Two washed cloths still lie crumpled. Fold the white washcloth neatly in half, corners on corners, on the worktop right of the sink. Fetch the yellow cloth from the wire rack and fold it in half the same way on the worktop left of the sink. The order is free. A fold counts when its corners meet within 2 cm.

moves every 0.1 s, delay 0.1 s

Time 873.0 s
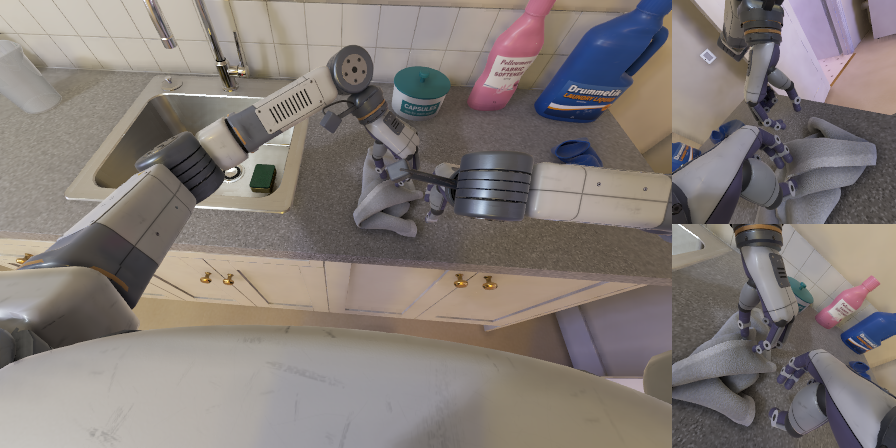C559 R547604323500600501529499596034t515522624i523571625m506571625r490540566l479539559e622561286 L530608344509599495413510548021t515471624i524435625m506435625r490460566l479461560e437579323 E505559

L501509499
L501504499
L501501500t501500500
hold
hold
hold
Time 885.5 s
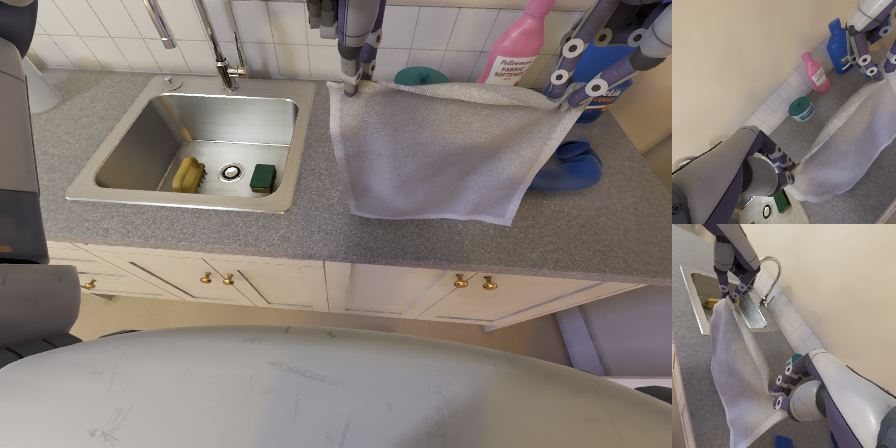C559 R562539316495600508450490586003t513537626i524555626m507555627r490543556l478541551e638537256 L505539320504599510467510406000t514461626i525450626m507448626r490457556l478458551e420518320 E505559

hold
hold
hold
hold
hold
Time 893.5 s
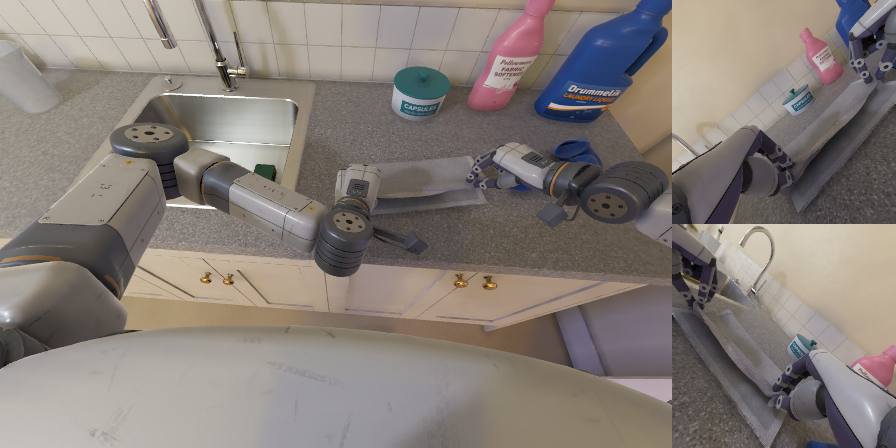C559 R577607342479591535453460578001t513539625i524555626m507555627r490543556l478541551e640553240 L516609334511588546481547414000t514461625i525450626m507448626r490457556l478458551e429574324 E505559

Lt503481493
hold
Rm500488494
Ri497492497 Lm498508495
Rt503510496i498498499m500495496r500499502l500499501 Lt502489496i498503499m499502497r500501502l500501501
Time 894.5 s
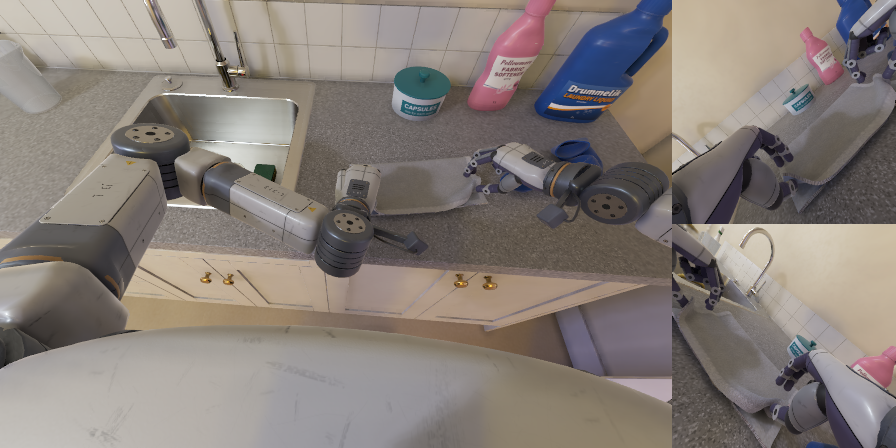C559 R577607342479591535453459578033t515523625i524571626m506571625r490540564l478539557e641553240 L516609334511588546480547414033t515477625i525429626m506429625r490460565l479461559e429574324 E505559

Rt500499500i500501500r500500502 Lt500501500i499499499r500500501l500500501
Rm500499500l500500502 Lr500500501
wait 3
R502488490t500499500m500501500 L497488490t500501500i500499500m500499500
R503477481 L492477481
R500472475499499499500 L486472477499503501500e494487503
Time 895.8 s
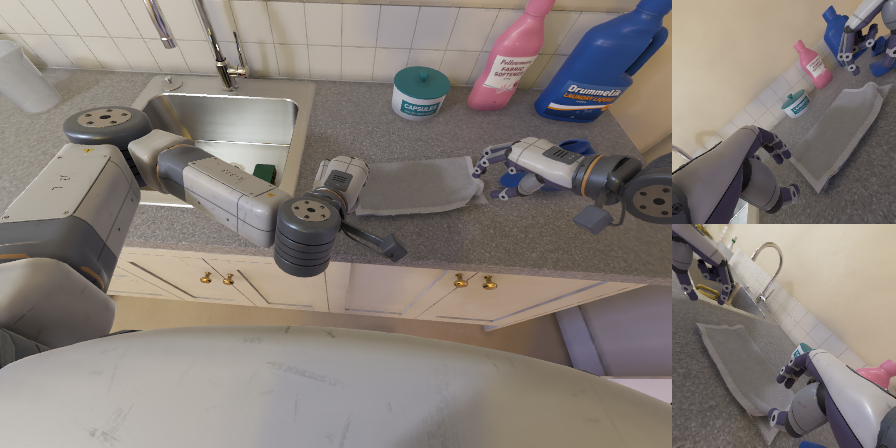C559 R572595330482595527444467576036t515521625i524572626m506572625r490540566l478539559e641549232 L506597327511592537463539415036t515479625i524428625m506427625r490460566l479461560e413562322 E505559

R479487482493491494500 L472486509491519507500e438467472
R479487482493491494500 L466486505491519507500
R478487483493491494500 L461485500491518507500
R478488483493491493500 L459486494491518506500
R479488483493491493500 L459486487491518507500
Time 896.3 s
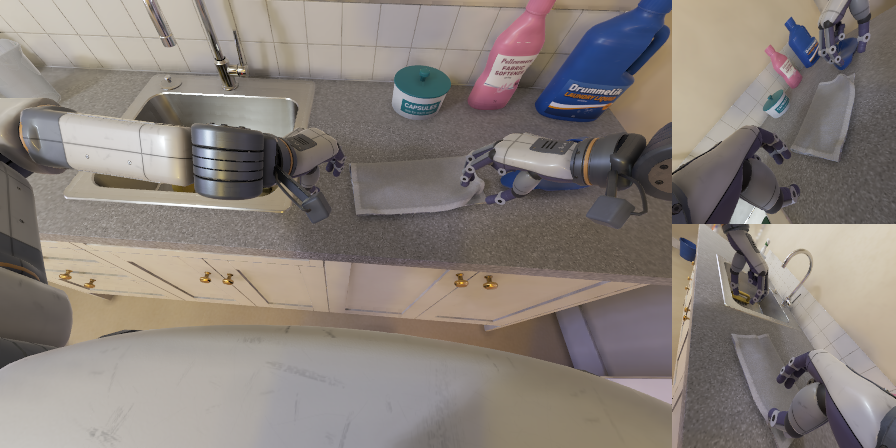C559 R562588321489598514431483570036t515521625i524572626m506572625r490540566l478539559e641550239 L491589329508598520435520427036t515479625i524428625m506427625r490460566l479461560e385548305 E505559

R479488482493491493500e498497527 L458486481491518507500
R479487483493492494500 L461486475491518507500
R478488483493491494500 L462487473491518507500
R478489483493491494500 L464488478491519508500
R480489484494492494500 L467489486491518507500
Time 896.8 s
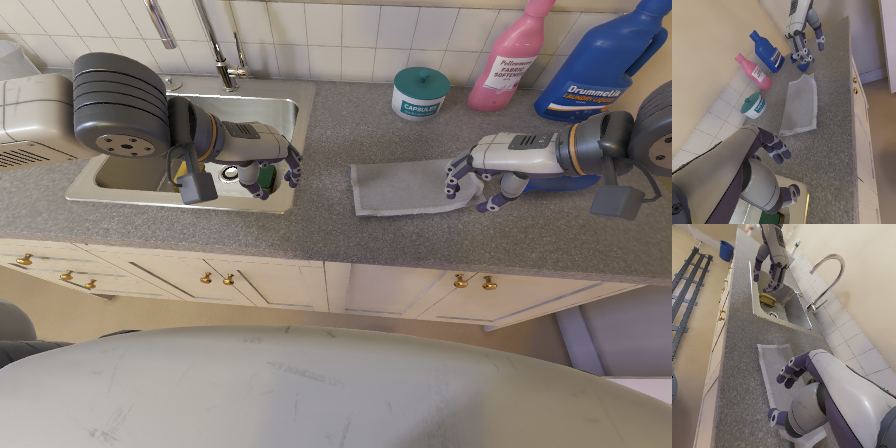C559 R552584312499600502420498560036t515521625i524572626m506572625r490540566l478539559e639549254 L471584318501600505415503448036t515479625i524428625m506427625r490460566l479461560e369544284 E505559

R487492489495495496500 L479492494493512505500
R494496496498497498500 L491497497
hold
R501501500500500500500
hold
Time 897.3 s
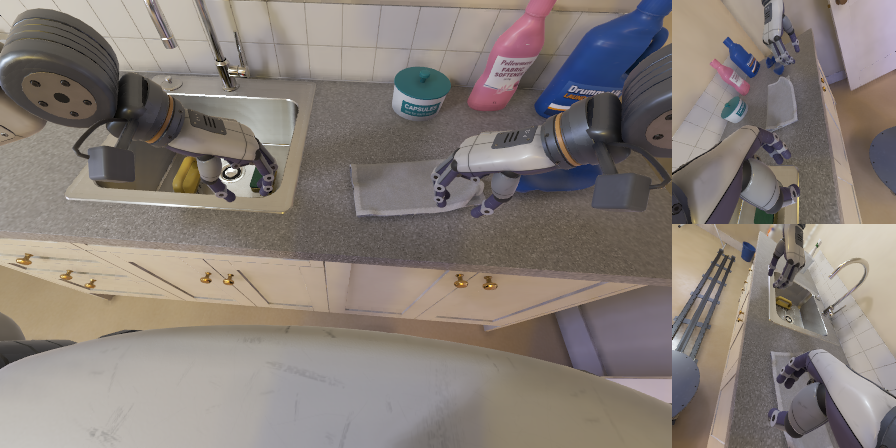C559 R548581308504600497416505554036t515521625i524572626m506572625r490540566l478539559e637549259 L464581315495600499408495460036t515479625i524428625m506427625r490460566l479461560e367543280 E505559

R500500500
hold
hold
hold
hold
R514508517500493501500t500504499i500497499m500498499
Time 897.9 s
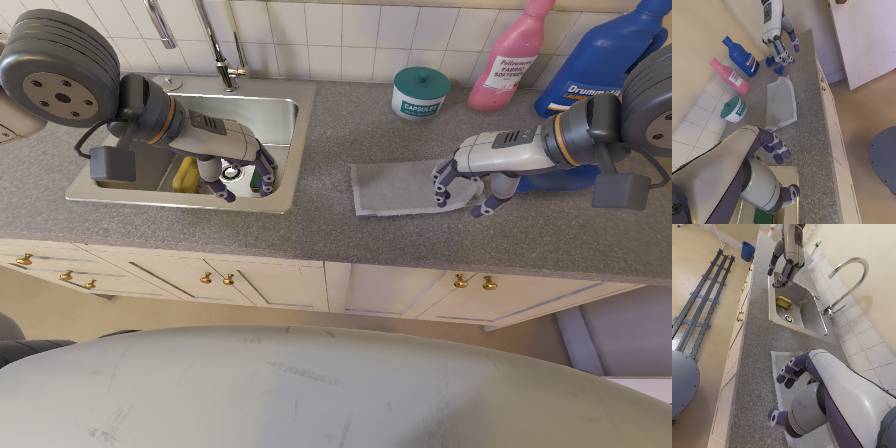C559 R548581308504600497416505554036t515521625i524572626m506572625r490540566l478539559e637549259 L464581315495600498408495460036t515479625i524428625m506427625r490460566l479461560e367543280 E505559

R528516533500487501500t500509499i499495499m500496499r500501498l501500499
R538522544500483502500t500504500i500498500m500499500r500501500l501500500 L500500501
R538522544501482502500t500507499i500497500m500497500r500500498l501500499
R538522544501482502500t500496501i500502501m500501501r500500501l500500501
R537521543501482501500i500502500e494507518
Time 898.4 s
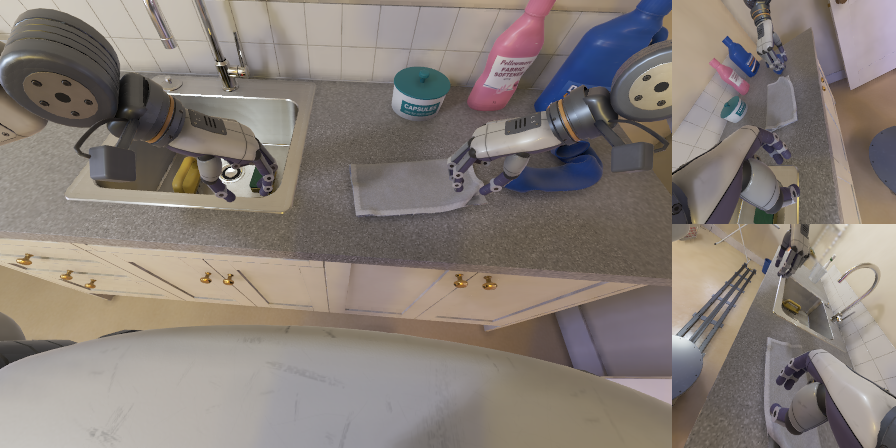C559 R564590327502600498405502531025t515528624i524568625m506569625r490540565l479539559e637554260 L463581315495600498408495460036t515479625i524428625m506427625r490460566l479461560e367543280 E505559

R537522543502482501500
R535522542502483501500t500498500
R530525537501486501500
R523528529501490501500
R513532520501494500500
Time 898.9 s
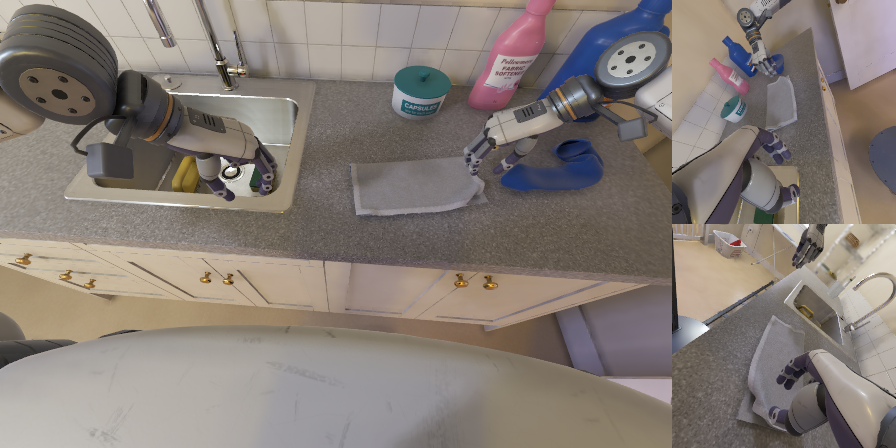C559 R579601345499600499400499507032t515524625i524570625m506570626r490541566l479539560e632558272 L463580315495600498408495460036t515479625i524428625m506427625r490460566l479461560e367543280 E505559

R505532512
R501527505
R500520502
R500510500
hold
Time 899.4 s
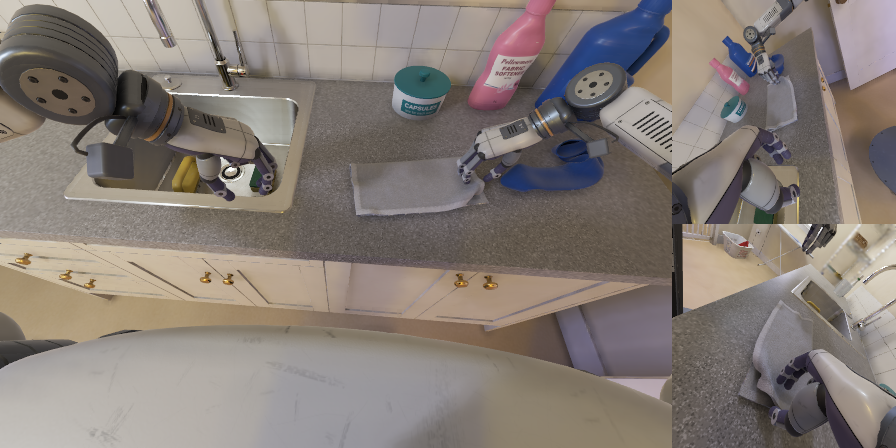C559 R581613349500600500400500504032t515523625i524570625m506570626r490541566l479539560e630562274 L463580315495600498408495460036t515479625i524428625m506427625r490460566l479461560e367543280 E505559

hold
Rt500506500i500495500m500495500
R499500500
Ri500495500m500494500
R498500500t500505500i500495500m500494500
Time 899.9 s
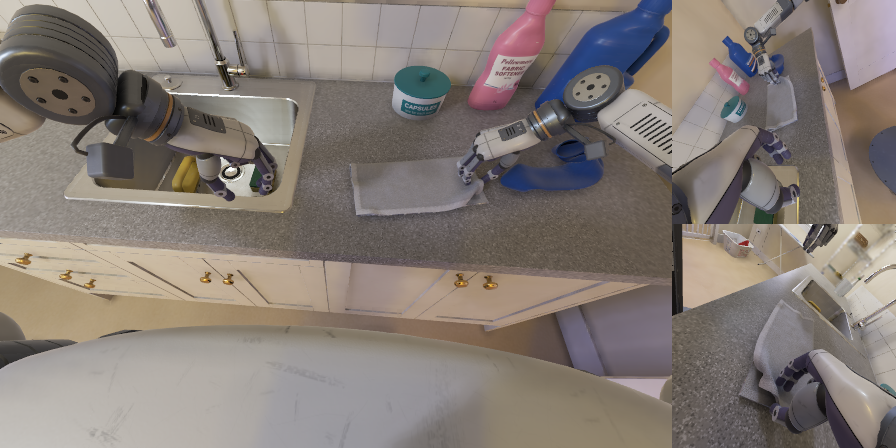C559 R580613348500600500400500505022t515529625i524566625m506565626r490541566l479539560e630562274 L464580315495600498408495460036t515479625i524428625m506427625r490460566l479461560e367543280 E505559

R498500500t500504500i500495500m500494500
R497500501t500504500i500495500m500494500
Rt500505500i500495500m500494500
R498500500t500505500i500495500m500494500
R498499500t500505500i500495500m500494500
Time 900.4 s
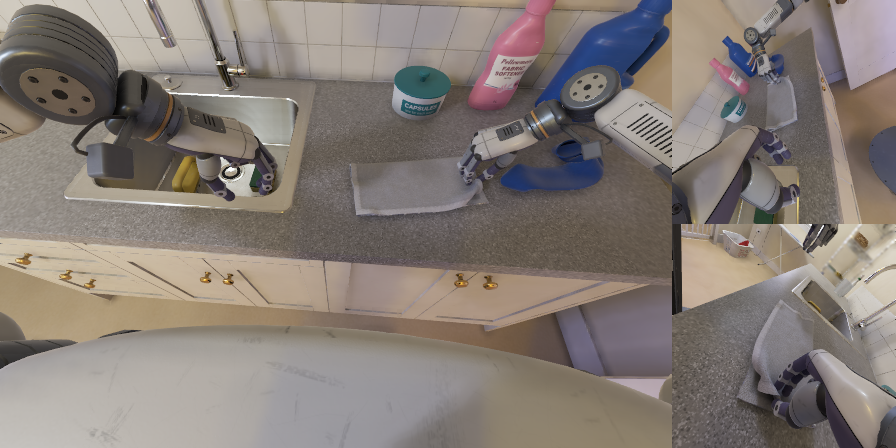C559 R579613349500600500400500505007t515535625i524558626m506556626r490541566l479539560e630562275 L464580315495600498408495460036t515479625i524428625m506427625r490460566l479461560e367543280 E505559

Rt500505500i500494500m500494500
Rt499505500i500494500m500494500
R499500500t500506499i500494499m500493499
Rt500508499i500493499
Rt500507498i499497499m499496498
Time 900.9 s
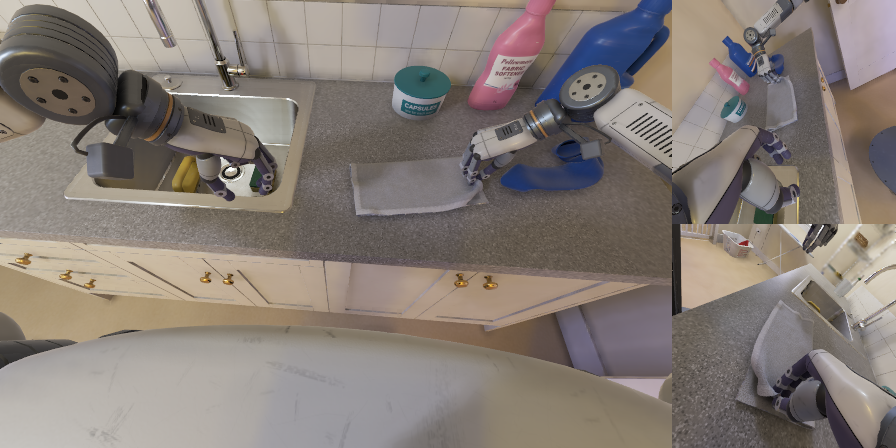C559 R579612349500600500400500505000t515537626i525551626m507551627r490541566l479539560e630562275 L463580315495600498408495460036t515479625i524428625m506427625r490460566l479461560e367543280 E505559

Rt501514496i498495498m499493496r500500498l500500499
Rt501519493i497492497m499490494r500500497l501500497
Rt502520493
Rr500500497
Rr500500497l500500497
Rt501520493
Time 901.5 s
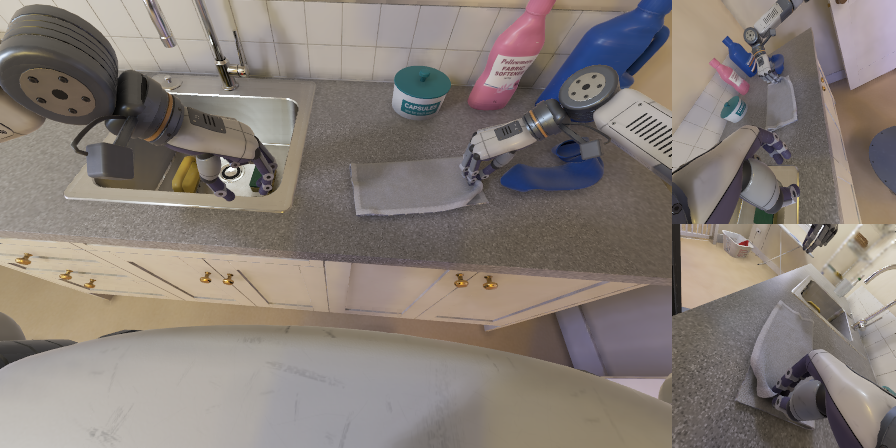C559 R579612349500600500400500505000t515538626i524551626m509551627r490540562l479539557e630562275 L464580315495600498408495460036t515479625i524428625m506427625r490460566l479461560e367543280 E505559

Rr500500497
R501501499r500500497l500501498
Rl501501498
Rr500501497l500501498
hold
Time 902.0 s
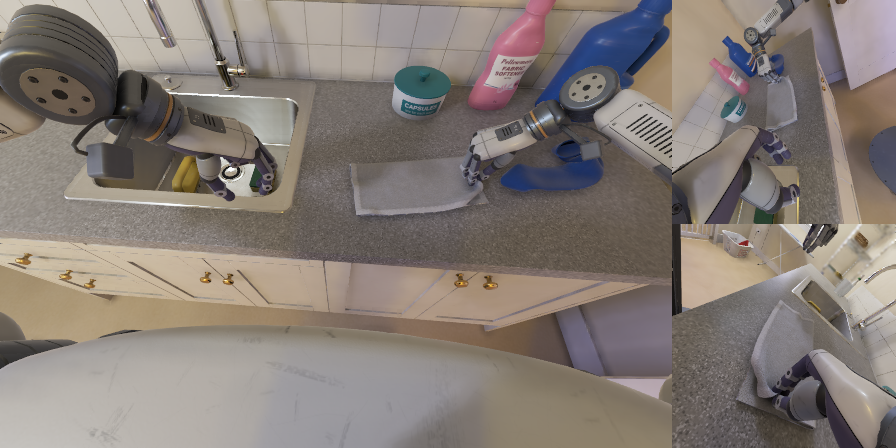C559 R579613348500600500400500505000t515538626i524551626m509551627r491541558l479540553e630562274 L463580315495600498408495460036t515479625i524428625m506427625r490460566l479461560e367543280 E505559

Rl500501499
Rr499501499l500501499
R499496501
R499489501r499501499
R498483502r500502499
R498480502e500489503
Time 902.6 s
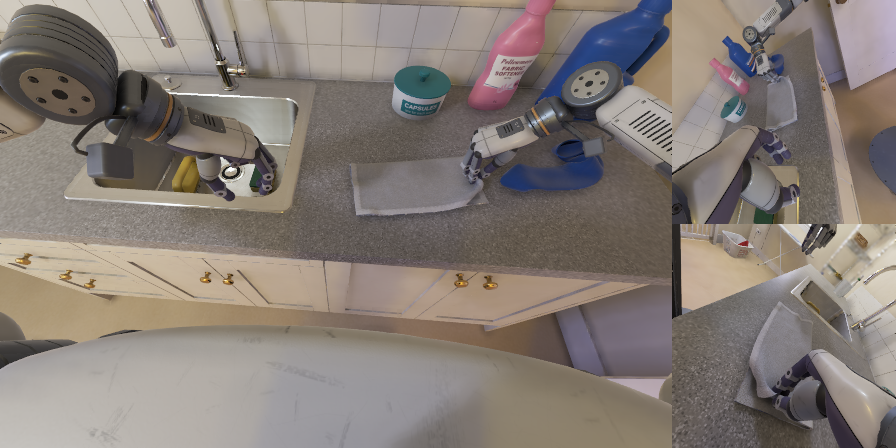C559 R579609349500600500400500505000t515538626i524551626m509551627r490542556l478541551e630562275 L463580315495600498408495460036t515479625i524428625m506427625r490460566l479461560e367543280 E505559

R498484501e500491502
R500491501
hold
hold
R500500500
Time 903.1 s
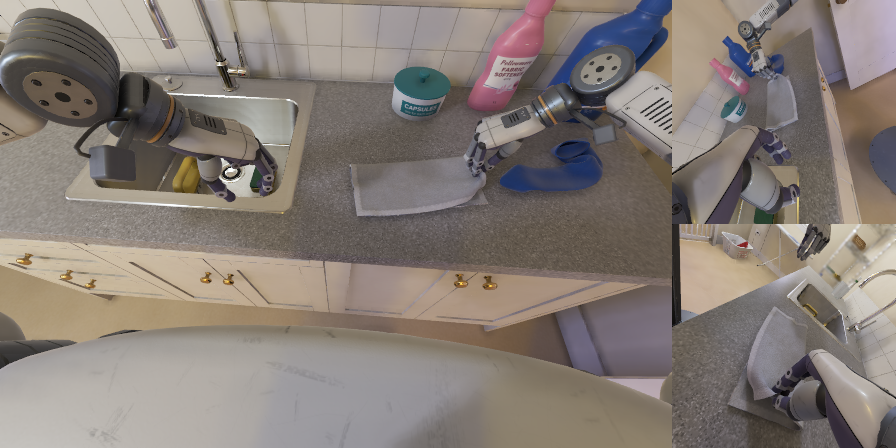C559 R578606349500600500400500505000t516538626i524551626m509551627r490543556l478541551e630560275 L463581315495600498408495460036t515479625i524428625m506427625r490460566l479461560e367543280 E505559

hold
R500499500499501501500
R501498501497501506500
R503496503495502512500
R504495503494502515500
R505495503493502516500
R504494503493502516500
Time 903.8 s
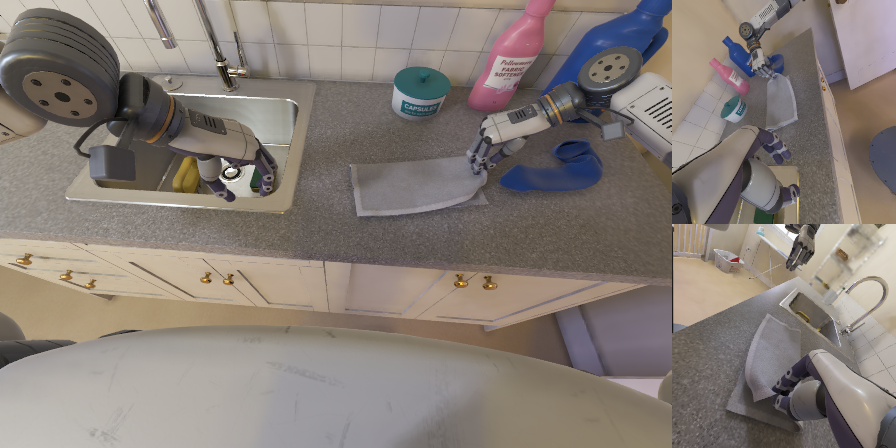C559 R579604350485599494401485508000t516538626i524551626m509551627r490543556l478541551e629562276 L463581315495600498408495460036t515479625i524428625m506427625r490460566l479461560e367543280 E505559

R503495503493502516500
R503495503493502516500i497491497
R504496502493502516500
R504495503493502516500
R504496502493502515500m496489495
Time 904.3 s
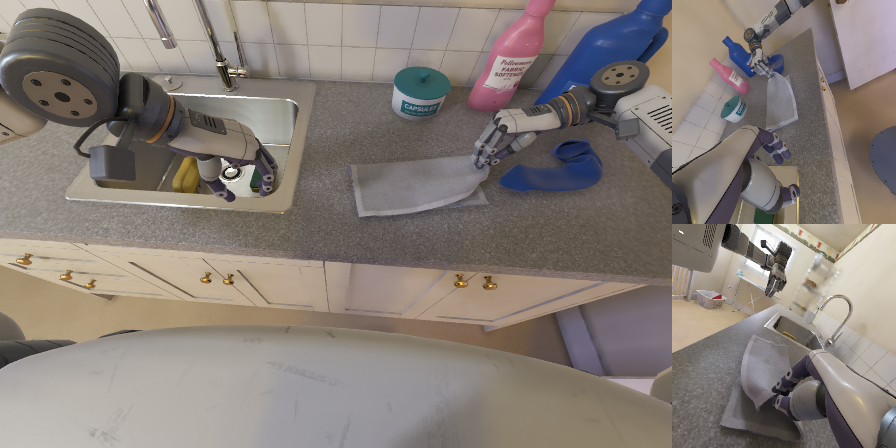C559 R580601351458589484409460514000t516538626i524550626m509551627r490543556l478541551e626567279 L464581315495600498408495460036t515479625i524428625m506427625r490460566l479461560e367543280 E505559

R502497502495501510500
hold
hold
hold
hold
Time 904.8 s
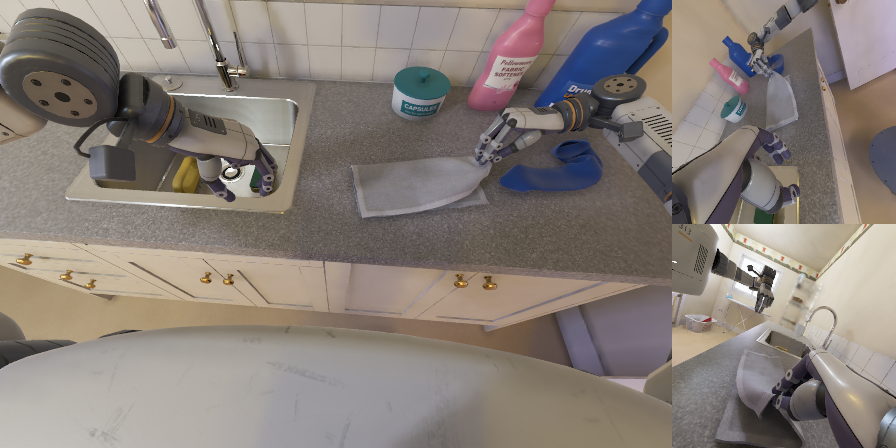C559 R580600351448583480415451518000t514538626i524550626m505550627r490543556l478541551e625569280 L464581315495600498408495460036t515479625i524428625m506427625r490460566l479461560e367543280 E505559

hold
R502504492
R504508484e511497482
R505511479e513498478
R504511481
R502513488
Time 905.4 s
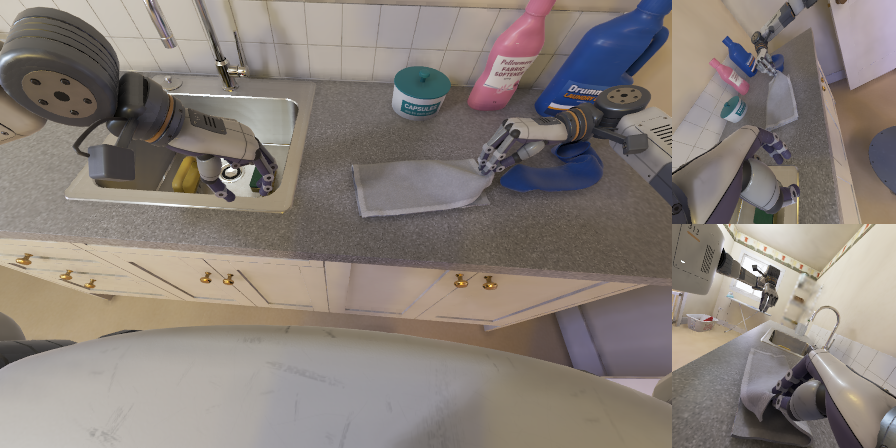C559 R581603345448583480415451518000t514538626i524550626m505550627r490543556l478541551e629568274 L463581315495600498408495460036t515479625i524428625m506427625r490460566l479461560e367543280 E505559

R501513495
R499513502
R498511507
R497511510
R497510511
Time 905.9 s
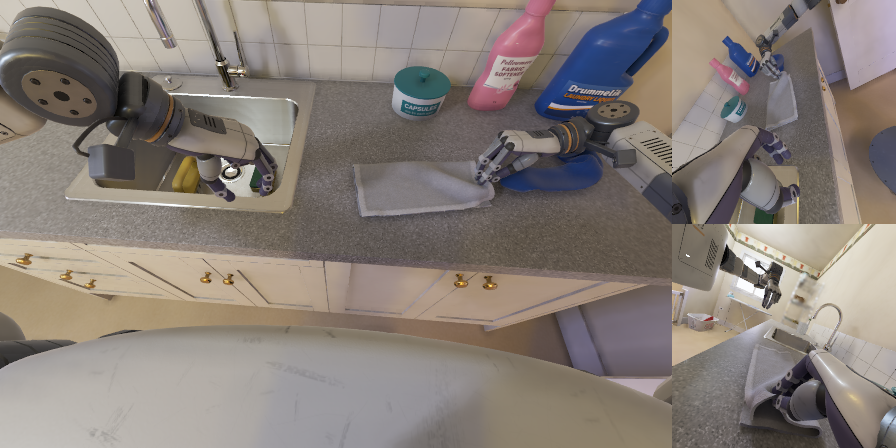C559 R581609345448583480415451518000t514538626i524550626m505550627r490543556l478541551e627571275 L463581315495600498408495460036t515479625i524428625m506427625r490460566l479461560e367543280 E505559

R497509512
R497508511
R498505507
hold
hold
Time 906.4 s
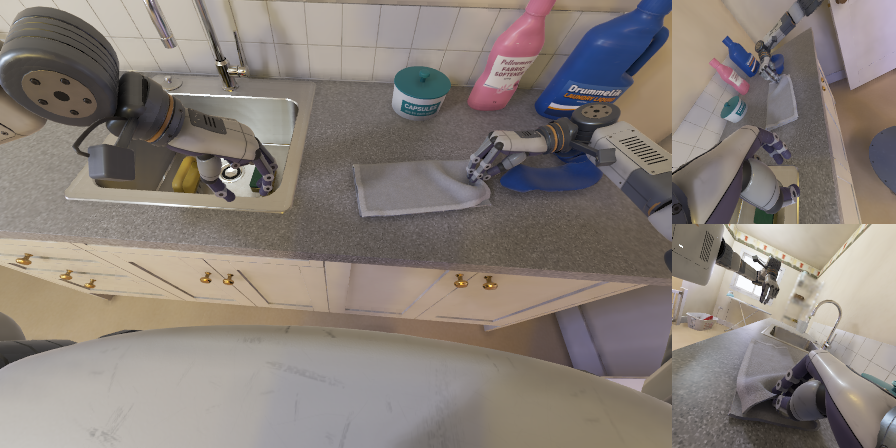C559 R580612349448583480415451518000t514538626i524550626m505550627r490543556l478541551e624573279 L464581315495600498408495460036t515479625i524428625m506427625r490460566l479461560e367543280 E505559

hold
R504499498
R508499496
R511499494
R511499494
R507499496
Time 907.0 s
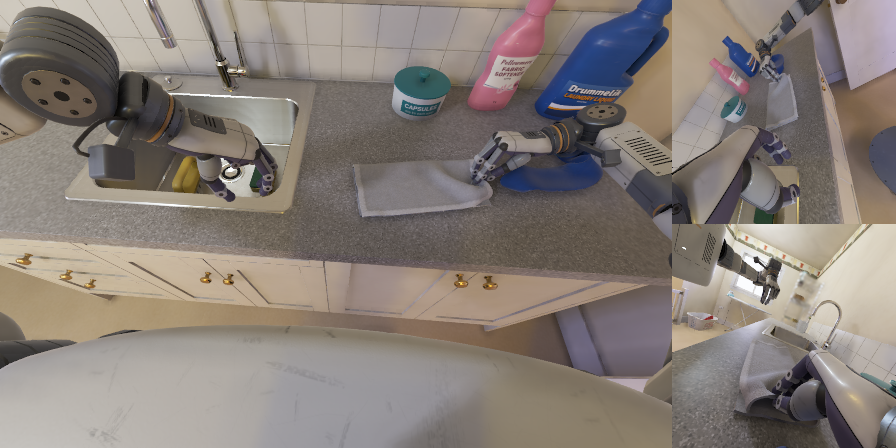C559 R583612348448583480415451518000t514538626i524550626m505550627r490543556l478541551e625572277 L464581315495600498408495460036t515479625i524428625m506427625r490460566l479461560e367543280 E505559

R503500498501500500500
R500500500t502513495i499497498m501496496r500499502l500500501
Rt501500498i501509501m502508498r500498505l501499503
Rt501491499i500514500m502515499r500496507l501498507
Rt500488500i500515500m501514499r500498508l500499504
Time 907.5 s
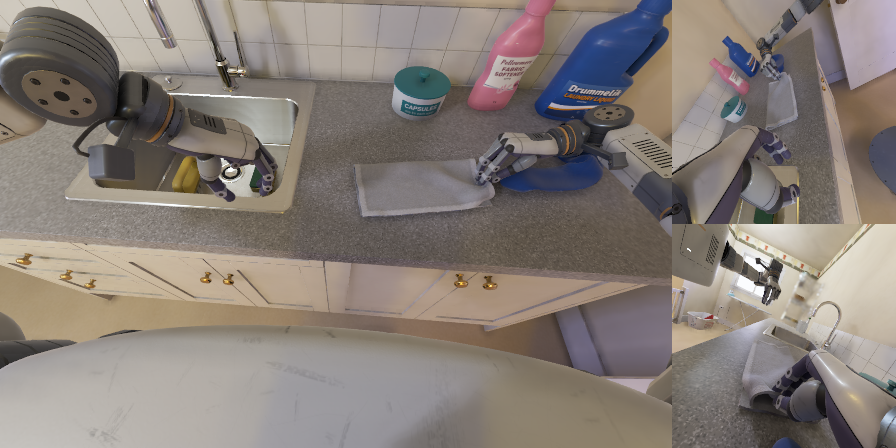C559 R584612347448583481415451517000t515539624i524555626m506554625r490542559l479541553e626572277 L464581315495600498408495460036t515479625i524428625m506427625r490460566l479461560e367543280 E505559

Ri499509499m500510500l500499502
Rt500495500i500503499m500503500l500500502
Rt500499500
Rr500500501
Rl500500501
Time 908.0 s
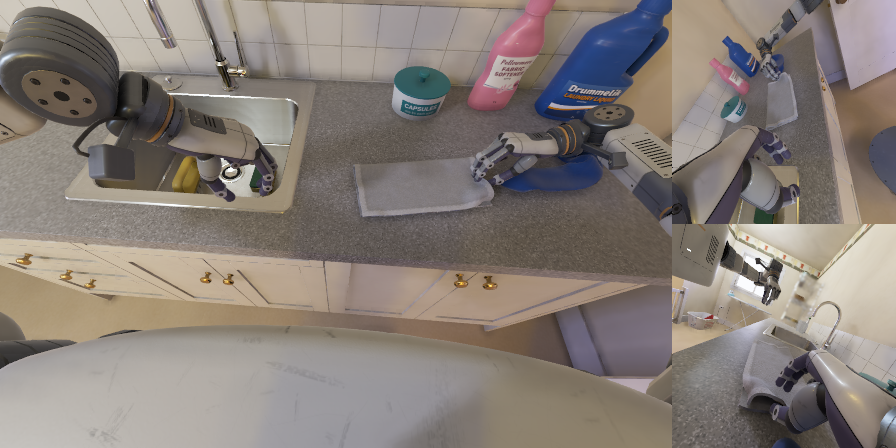C559 R584612347448583480415451517023t515528625i524565625m507565625r490540566l478540558e626572277 L463581315495600498408495460036t515479625i524428625m506427625r490460566l479461560e367543280 E505559

Rl500500501
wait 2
R506496499
R512491498t500494500i500506501m500506500
R516483497i500507501m500507500
R514476495t500494500i500506500
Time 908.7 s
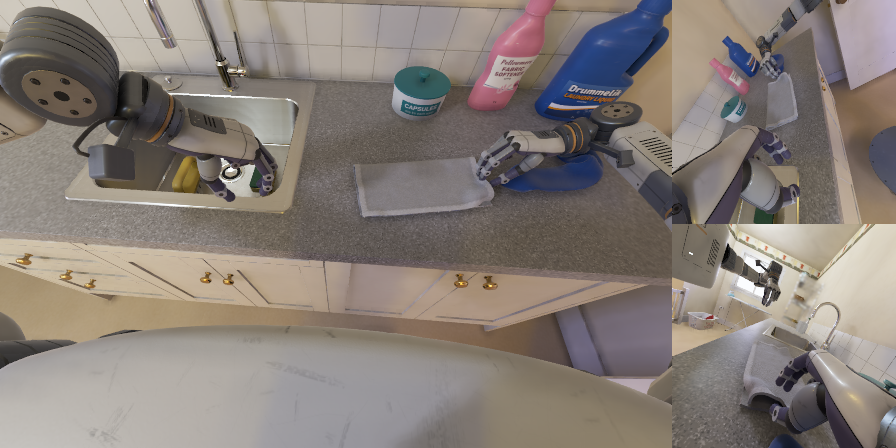C559 R588609347448583480415451517031t515524625i524570626m507570625r490540566l478540559e627571276 L464581315495600498408495460036t515479625i524428625m506427625r490460566l479461560e367543280 E505559

R509470491501502498500e513483485
R503468486501503495500
R497472480502506490500
R492477477504509486500
R488480474505511484500
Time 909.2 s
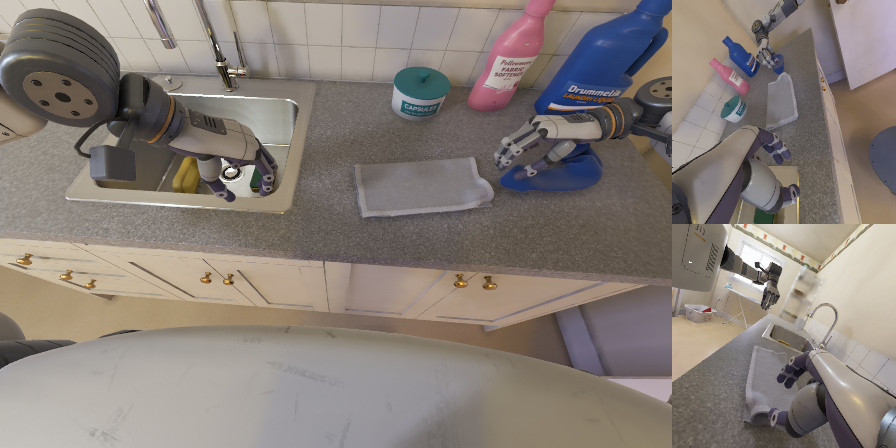C559 R589596340457589486411461522036t515521625i524572625m507572625r490540566l478540559e635562264 L464581315495600498408495460036t515479625i524428625m506427625r490460566l479461560e367543280 E505559

R486480472505511484500
R485479471505511484500
R485479472505511483500 L500500500
R485480472505511483500
R487482474505510485500
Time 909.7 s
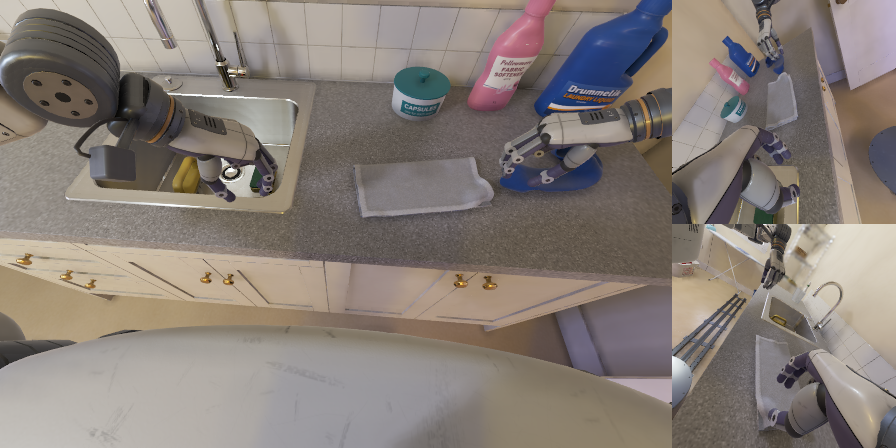C559 R583586327483599500409484537036t515521625i524572625m507572625r490540566l478540559e640552245 L464581315495600498408495460036t515479625i524428625m506427625r490460566l479461560e367543280 E505559

R491488482503506490500
R496495493501503496500
hold
hold
hold
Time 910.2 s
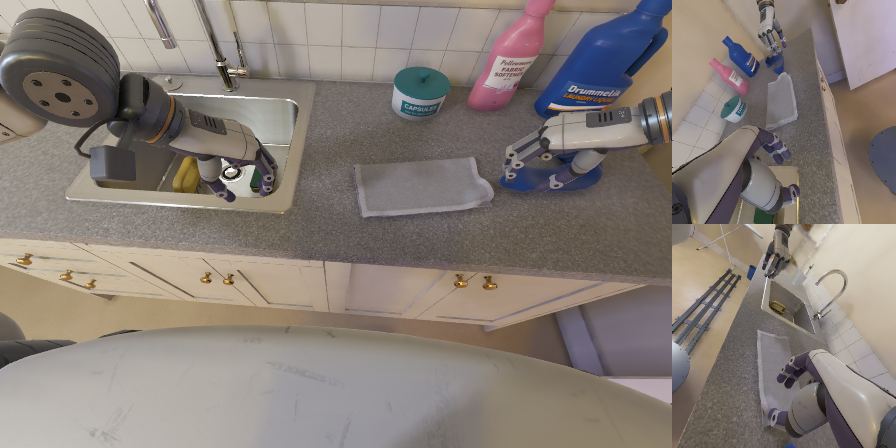C559 R581583322492600504410491543036t515521625i524572625m507572625r490540566l478540559e641550240 L464581315495600498408495460036t515479625i524428625m506427625r490460566l479461560e367543280 E505559

R503511509499507499500
R505522519498514497500
R507530527497519497500
R507531528498520497500
R507529526498521497500
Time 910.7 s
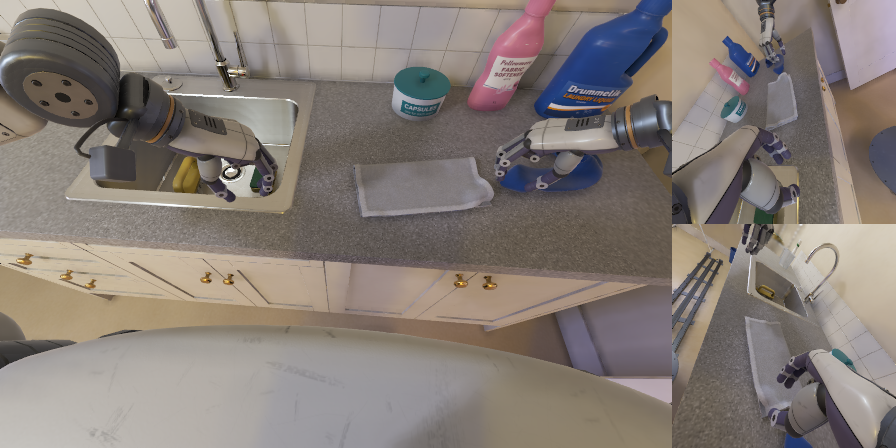C559 R584593331496600502421496561036t515521625i524572625m507572625r490540566l478540559e640552244 L464581315495600498408495460036t515479625i524428625m506427625r490460566l479461560e367543280 E505559

R506529522498520496500
R505531516499514497500
R504534511500507498500
R503532504
R503525500
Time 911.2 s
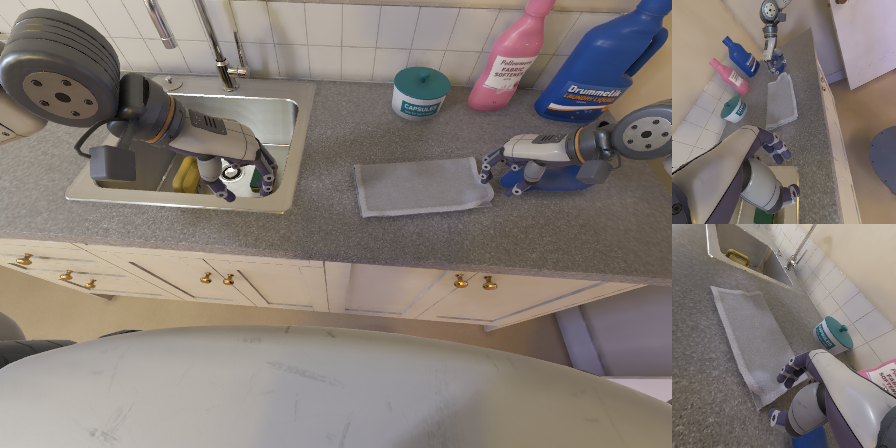C559 R586608338500600500435500576036t515521625i524572625m507572625r490540566l478540559e640556248 L464581315495600498408495460036t515479625i524428625m506427625r490460566l479461560e367543280 E505559

R502514497500500500500
R502502497
R501486498
R499472498
R492464490500497500500
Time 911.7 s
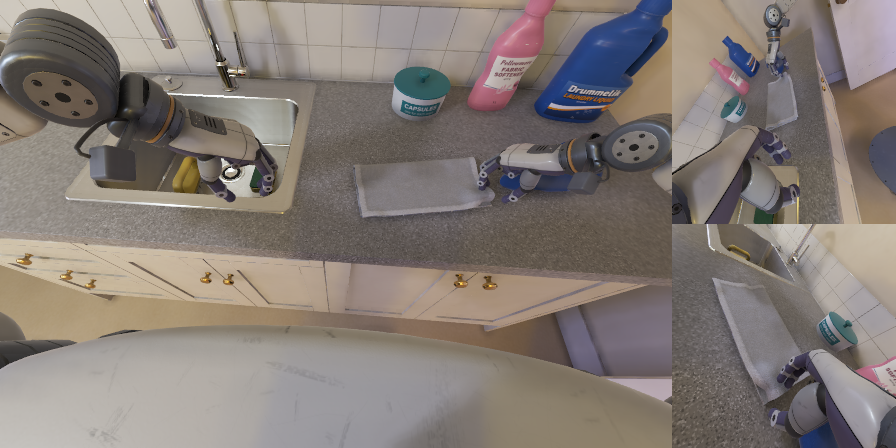C559 R587607337500600500435500576036t515521625i524572625m507572625r490540566l478540559e640556247 L464581315495600498408495460036t515479625i524428625m506427625r490460566l479461560e367543280 E505559

R485465479499494499500
R478468467499491499500
R474469460499489499500
R472471456498488499500
R471472456498488498500
